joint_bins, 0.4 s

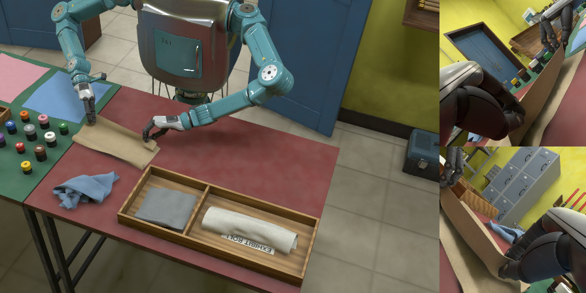R joints 17 62 -36 122 12 -12 42, 493 -188 800, 46 37 -81, 66 46 59, 0, tips 13 39 126, 19 49 125, 5 49 126. L joints 98 41 -129 112 118 28 -40, 499 40 798, 32 -50 -81, -44 67 -59, 0, tips 14 -46 122, 20 -53 125, 4 -55 125. Torso joints 209. Base. Camera 1621 640 2025, -68 -20 -70, -34 94 6

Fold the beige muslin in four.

115 123 137 128 119 131 126 0 128 128 128 128 128 128 128 128 128 118 131 134 130 128 130 118 0 128 128 128 128 128 128 128 128 128 129 128 128 128
